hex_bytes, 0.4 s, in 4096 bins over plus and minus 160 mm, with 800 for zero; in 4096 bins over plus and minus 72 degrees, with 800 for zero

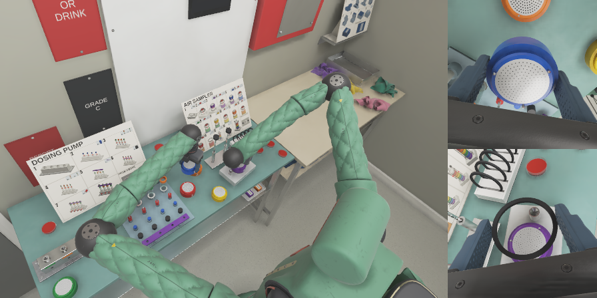R 217 1005 865, 34 64 69, 90 0 -44, 75. L -36 1023 778, 0 100 0, 88 0 -47, 75. Base. Camera 1152, 9 75 66, 99 -12 0

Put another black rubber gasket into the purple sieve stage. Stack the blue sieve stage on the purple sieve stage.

6927DA88881C86F7EE5A07FC8008018008008006158008007FF
